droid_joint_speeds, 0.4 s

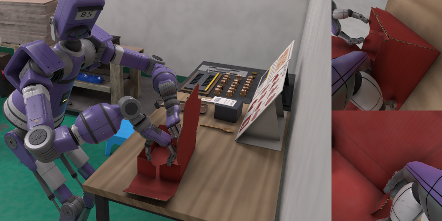R joints 79 47 -41 108 51 -80 27, 566 -192 85, -1 0 -100, 96 28 -1, 52, tips 14 14 124, 21 81 125, 4 81 124, -12 83 122. L joints 92 44 -76 107 54 -38 -29, 573 44 38, 60 0 -80, -8 100 -6, 24, tips 15 -30 123, 21 -70 125, 4 -68 125, -12 -66 122. Torso joints 374. Base. Camera 940 -1153 764, -31 85 -43, 93 36 4

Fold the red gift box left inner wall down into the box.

[0.00, 0.00, 0.00, 0.00, 0.00, 0.00, 0.00, 0.44, 0.000, 0.000, 0.000, 0.000, 0.000, 0.000, 0.000, 0.000, 0.000, 0.000, 0.000, 0.000, -0.19, 0.10, 0.08, 0.05, -0.21, 0.31, 0.06, 0.95, 0.003, -0.015, -0.004, -0.002, 0.014, -0.003, 0.000, 0.010, -0.003, 0.000, 0.004, 0.000, 0.000, 0.000, 0.000, 0.000]
